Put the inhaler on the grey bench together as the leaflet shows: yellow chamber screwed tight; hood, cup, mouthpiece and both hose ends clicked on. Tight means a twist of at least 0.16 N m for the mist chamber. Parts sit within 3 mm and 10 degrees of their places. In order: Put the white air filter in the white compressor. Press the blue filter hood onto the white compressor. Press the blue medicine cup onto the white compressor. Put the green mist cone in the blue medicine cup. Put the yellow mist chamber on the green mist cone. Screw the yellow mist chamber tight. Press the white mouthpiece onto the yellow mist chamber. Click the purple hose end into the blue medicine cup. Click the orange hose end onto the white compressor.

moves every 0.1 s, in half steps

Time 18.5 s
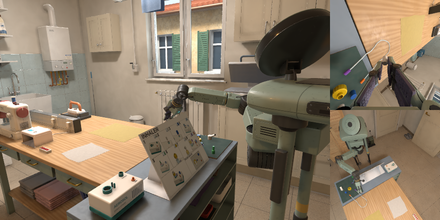C514 R499598585463577551449437559013e609568533

R425470416492518523500
R429474415494512517500e452508508
R432478414493508513500e444514510
R433482408492502508500
R435480409493498504500
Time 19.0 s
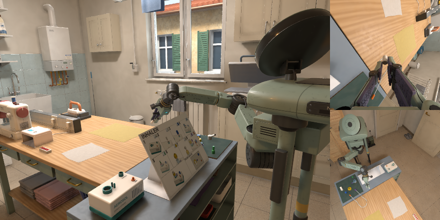C514 R481592562457575550465435568013e595566534

R437482403494494500500e435496495
R440488404495490497500e426508497
R443492402496486493500e427504493
R443492400496482491500
R448494399497478487500
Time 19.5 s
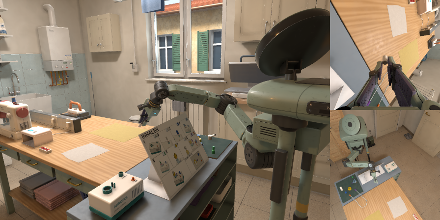C514 R466588537456579543456439567013e577565532

R448496398498474485500e423500480
R449498396498472485500e415512478
R449500394500472484500e416508472
R453502395501470482500e423494463
R456502393503468482500e424488457
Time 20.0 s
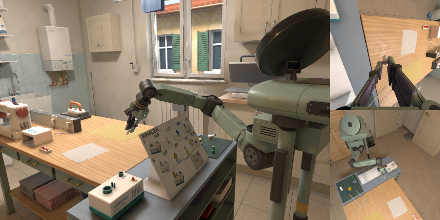C514 R453588510459586531433448553013e557565525

R459506394503466480500e428490452
R462508393506464479500e427488446
R468514392509462475500e426492441
R476520394512458470500
R492532403516452461500
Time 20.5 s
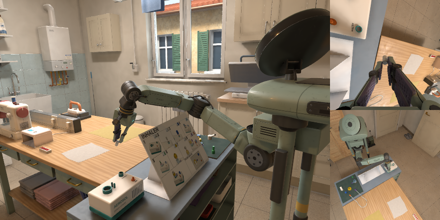C514 R444591482469592525410463524013e537562510

R507542409520450456500
R518552422522452454500e447498434
R518556439519458459500e457502443
R515556458512472470500
R509554473507482481500
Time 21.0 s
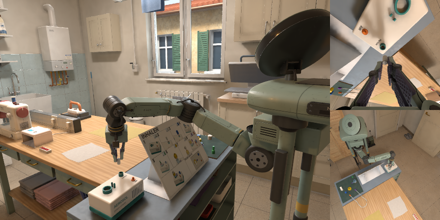C514 R447604464492594533401498483013e525563495

R505540489
R501524498
R500510500498500499500
hold
hold
